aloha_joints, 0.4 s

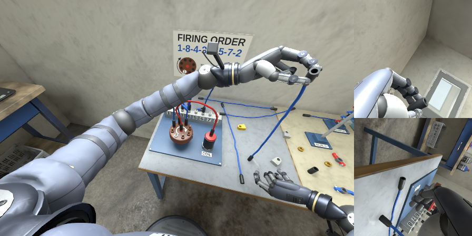R joints -21 19 26 123 78 -77 -146, 407 -286 93, 89 15 -42, -29 92 -28, 65, tips 15 6 124, 24 86 125, 6 86 125, -10 40 66, -21 40 59. L joints 63 10 -55 92 138 -28 0, 445 -184 489, -61 -79 1, -69 53 -50, 11, tips 14 -32 124, 24 -57 125, 6 -60 126, -10 -43 56, -22 -42 51. Torso joints 708. Base. Camera 127 19 638, 65 16 -74, 24 -97 0
[1.100, 0.182, -0.962, 1.599, 2.409, -0.490, -0.003, 0.11, 0.014, -0.032, 0.124, 0.024, -0.057, 0.125, 0.006, -0.060, 0.126, -0.010, -0.043, 0.056, -0.022, -0.042, 0.051, -0.369, 0.335, 0.458, 2.152, 1.363, -1.345, -2.554, 0.68, 0.015, 0.006, 0.124, 0.024, 0.086, 0.125, 0.006, 0.086, 0.125, -0.010, 0.040, 0.066, -0.021, 0.040, 0.059, 0.708, 0.000, 0.000, 0.000]

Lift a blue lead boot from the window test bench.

[1.060, 0.251, -0.971, 1.717, 2.392, -0.452, 0.024, 0.00, 0.019, -0.053, 0.116, 0.021, -0.043, 0.119, 0.005, -0.053, 0.122, -0.011, -0.043, 0.055, -0.022, -0.042, 0.051, -0.318, 0.328, 0.394, 2.081, 1.321, -1.313, -2.577, 0.68, 0.015, 0.006, 0.124, 0.024, 0.086, 0.125, 0.006, 0.086, 0.125, -0.010, 0.040, 0.066, -0.021, 0.040, 0.059, 0.708, 0.000, 0.000, 0.000]
